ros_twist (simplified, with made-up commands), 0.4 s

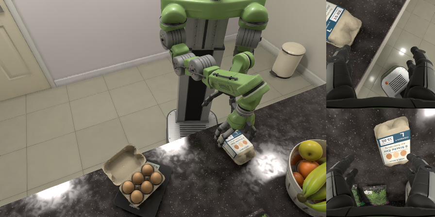R 634 30 140, 6 -2 -100, -25 97 -4, 115, tips 18 -65 146, 18 65 147, -18 66 147, -18 -65 147. L 436 16 72, 47 -38 -80, -63 -78 -1, 126, tips 18 74 146, 18 -74 147, -18 -74 147, -18 74 147. Camera 1111 -242 860, -66 -1 -75, 0 100 -1

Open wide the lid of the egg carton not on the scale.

right_twist: {linear: {x: -0.004, y: 0.115, z: -0.064}, angular: {x: 0.03, y: 0.14, z: 0.40}}
right_gripper: {position: 0.115}
right_thumb: {thumb_x: 0.000, thumb_y: 0.000, thumb_z: 0.000}
right_index: {index_x: 0.000, index_y: 0.000, index_z: 0.000}
right_middle: {middle_x: 0.000, middle_y: 0.000, middle_z: 0.000}
right_ring: {ring_x: 0.000, ring_y: 0.000, ring_z: 0.000}
left_twist: {linear: {x: 0.000, y: 0.000, z: -0.038}, angular: {x: -0.01, y: 0.00, z: -0.02}}
left_gripper: {position: 0.126}
left_thumb: {thumb_x: 0.000, thumb_y: 0.000, thumb_z: 0.000}
left_index: {index_x: 0.000, index_y: 0.000, index_z: 0.000}
left_middle: {middle_x: 0.000, middle_y: 0.000, middle_z: 0.000}
left_ring: {ring_x: 0.000, ring_y: 0.000, ring_z: 0.000}
